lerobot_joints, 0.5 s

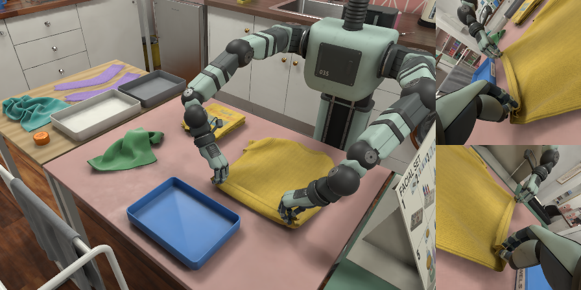R joints 99 6 -2 40 -52 -39 -39, 630 -119 844, -1 0 -100, 27 96 0, 0, tips 14 36 102, 19 49 105, 4 49 105, -10 43 103. L joints 102 19 41 55 11 -47 -93, 629 133 845, -1 0 -100, -26 96 0, 0, tips 9 -45 99, 18 -41 104, 2 -50 107, -10 -41 102. Torso joints 682. Base. Camera 1234 357 1534, -63 -50 -59, -62 78 0
{"right_j1.pos": 99.4, "right_j2.pos": 5.9, "right_j3.pos": -2.3, "right_j4.pos": 39.8, "right_j5.pos": -52.2, "right_j6.pos": -38.9, "right_j7.pos": -39.0, "right_grip.pos": 0, "right_thumb_x.pos": 14.2, "right_thumb_y.pos": 36.3, "right_thumb_z.pos": 102.2, "right_index_x.pos": 19.0, "right_index_y.pos": 49.0, "right_index_z.pos": 105.2, "right_middle_x.pos": 4.1, "right_middle_y.pos": 49.1, "right_middle_z.pos": 105.2, "right_ring_x.pos": -10.3, "right_ring_y.pos": 43.2, "right_ring_z.pos": 102.5, "left_j1.pos": 101.7, "left_j2.pos": 19.5, "left_j3.pos": 41.2, "left_j4.pos": 54.6, "left_j5.pos": 10.6, "left_j6.pos": -46.5, "left_j7.pos": -93.2, "left_grip.pos": 0, "left_thumb_x.pos": 8.8, "left_thumb_y.pos": -45.1, "left_thumb_z.pos": 99.1, "left_index_x.pos": 18.5, "left_index_y.pos": -41.2, "left_index_z.pos": 103.9, "left_middle_x.pos": 2.2, "left_middle_y.pos": -49.9, "left_middle_z.pos": 106.8, "left_ring_x.pos": -10.3, "left_ring_y.pos": -40.6, "left_ring_z.pos": 102.0, "t1.pos": 682.3, "forward.pos": 0.0, "left.pos": 0.0, "turn_left.pos": 0.0}

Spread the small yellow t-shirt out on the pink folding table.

{"right_j1.pos": 99.4, "right_j2.pos": 5.9, "right_j3.pos": -2.4, "right_j4.pos": 39.9, "right_j5.pos": -52.2, "right_j6.pos": -38.9, "right_j7.pos": -39.1, "right_grip.pos": 0, "right_thumb_x.pos": 16.7, "right_thumb_y.pos": 59.8, "right_thumb_z.pos": 89.2, "right_index_x.pos": 16.6, "right_index_y.pos": 31.0, "right_index_z.pos": 96.9, "right_middle_x.pos": 4.1, "right_middle_y.pos": 39.7, "right_middle_z.pos": 100.6, "right_ring_x.pos": -10.3, "right_ring_y.pos": 42.9, "right_ring_z.pos": 102.4, "left_j1.pos": 101.5, "left_j2.pos": 19.4, "left_j3.pos": 41.1, "left_j4.pos": 54.1, "left_j5.pos": 10.5, "left_j6.pos": -46.8, "left_j7.pos": -93.2, "left_grip.pos": 0, "left_thumb_x.pos": 15.8, "left_thumb_y.pos": -61.1, "left_thumb_z.pos": 89.6, "left_index_x.pos": 16.1, "left_index_y.pos": -28.7, "left_index_z.pos": 96.7, "left_middle_x.pos": 3.9, "left_middle_y.pos": -35.6, "left_middle_z.pos": 99.3, "left_ring_x.pos": -10.3, "left_ring_y.pos": -41.3, "left_ring_z.pos": 102.3, "t1.pos": 682.3, "forward.pos": 0.2, "left.pos": 0.0, "turn_left.pos": 0.0}
